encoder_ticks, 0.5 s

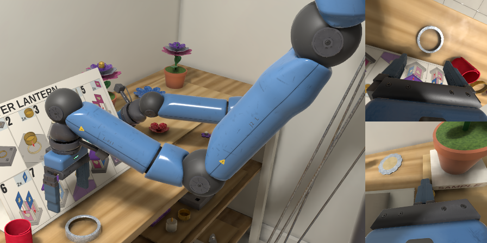R joints -19 22 68 -24 -40 -147, 723 -53 38, 81 1 -59, -3 -100 -5, 0. L joints 13 24 92 0 -115 -13, 551 323 89, 0 0 -100, 0 100 0, 94. Torso joints 664. Base. Camera -2 991 720, 35 -82 -45, -90 -42 7
1830,2302,2820,1779,1590,380,0,2195,2317,3090,2048,738,1901,94,664,0,0,2048

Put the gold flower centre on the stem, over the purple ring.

1847,2260,2949,1925,1429,206,0,2194,2318,3089,2048,738,1901,94,664,0,0,2048
